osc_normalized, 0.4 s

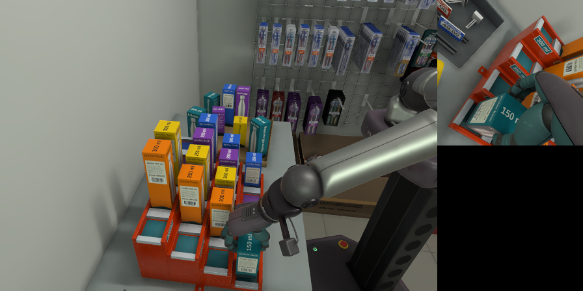R 584 200 131, -16 -11 -98, 94 -31 -12, 48, tips 16 11 124, 23 74 126, 6 73 126, -10 43 56, -22 42 51. Base. Camera 731 596 721, -16 -80 -59, -98 18 1

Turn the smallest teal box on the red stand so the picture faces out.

[0.014, 0.037, -0.044, 0.029, 0.006, 0.000, 0.32, 0.000, 0.000, 0.000, 0.000, 0.000, 0.000, 0.000, 0.000, 0.000, 0.000, 0.000, 0.000, 0.000, 0.000, 0.000, 0.000, 0.000, 0.000]
